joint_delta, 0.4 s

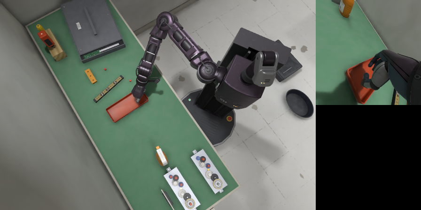R joints 77 122 -113 122 71 -20 8, 243 -445 911, 0 1 -100, 100 -1 0, 11, tips 14 23 90, 14 56 92, 6 37 62, -8 34 55, -18 33 50. Torso joints 704. Base. Camera 545 -176 2234, -22 -12 -97, -45 89 0

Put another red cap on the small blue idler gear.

R458557505385677553404501t500499500i500500500m500500500r500500500l500500500 B500500500
